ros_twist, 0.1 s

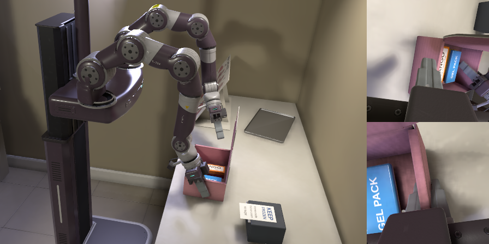R 466 -203 828, 46 -2 -89, -3 -100 0, 13. L 495 85 907, 34 -62 -71, -2 -75 66, 0. Base. Camera 477 -1278 1667, -9 88 -46, 99 15 8

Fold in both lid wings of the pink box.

right_twist: {linear: {x: 0.000, y: 0.000, z: 0.000}, angular: {x: 0.00, y: 0.00, z: 0.00}}
right_gripper: {position: 0.000}
left_twist: {linear: {x: 0.207, y: -0.023, z: -0.016}, angular: {x: -0.11, y: 0.03, z: -0.05}}
left_gripper: {position: 0.000}
cmd_vel: {linear: {x: 0.000, y: 0.000}, angular: {z: 0.00}}
